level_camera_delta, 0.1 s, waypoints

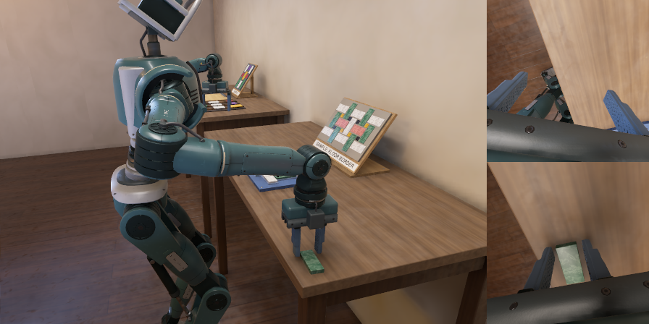R 132 466 654, 0 100 0, 98 0 20, 41. L -132 333 1561, 0 100 0, 97 0 -24, 110. Base. Camera 485, -1 36 93, 100 3 0

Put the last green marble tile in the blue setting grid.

R500500500500500500460 L500500500500500500500 B500500500
